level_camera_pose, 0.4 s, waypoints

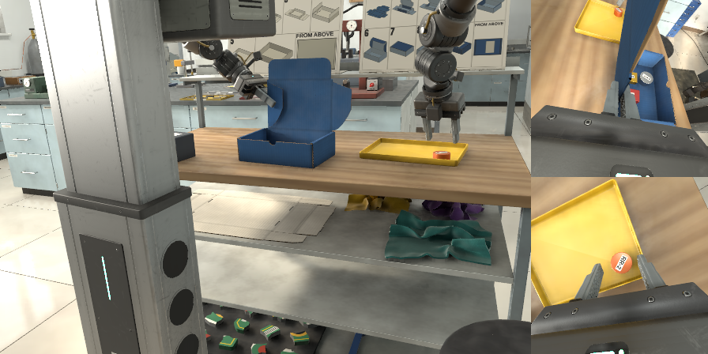R 450 263 1135, 25 92 30, 76 0 -65, 58. L 13 182 1375, 68 56 -47, -54 -4 -84, 6. Base. Camera 331, -2 29 96, 100 5 0
R612566534525592530576500435058 L503545594568556453446496416006 B500500500

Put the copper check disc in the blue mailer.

R612574534 L503546594568557453446496416000 B501500501
